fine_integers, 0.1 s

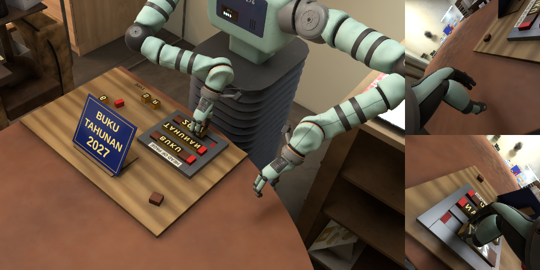R 332 75 801, -11 0 -99, 99 0 -11, 25, tips 13 20 104, 17 58 106, 3 58 105. L 409 372 838, 0 0 -100, -97 26 0, 42, tips 13 -12 105, 18 -67 106, 3 -67 106. Base. Camera 1137 648 1771, -58 -41 -71, -64 76 9
33228,7490,80136,-21666,-21650,1166,2527,1276,2001,10437,1727,5766,10559,307,5811,10522,40897,37165,83816,-19119,24902,11,4248,1267,-1181,10473,1789,-6697,10562,338,-6681,10550,0,0,0

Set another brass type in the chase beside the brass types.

33275,7436,79985,-21648,-21728,1155,1036,1376,3263,10114,1736,4795,10330,355,5441,10332,40893,37160,83821,-19117,24899,19,4270,1277,-1177,10474,1781,-6759,10552,341,-6688,10546,1,-1,0
